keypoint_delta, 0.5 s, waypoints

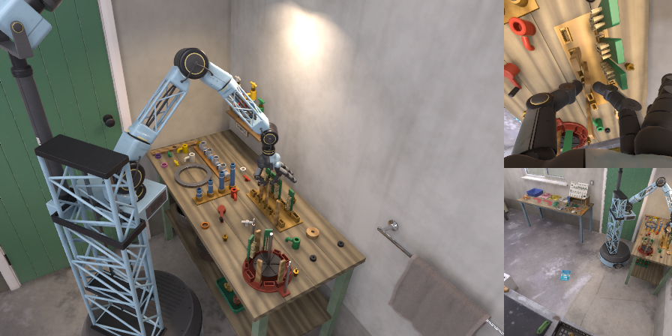R 135 1130 1417, 6 100 1, 98 -6 17, 17, tips 0 -22 176, 30 124 158, 0 19 178, -30 125 157. Base. Camera 1291, 3 59 80, 100 -5 0

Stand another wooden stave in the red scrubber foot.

R500503500517499503483501497t500510498i500499501m500486496r500498501 B500500500
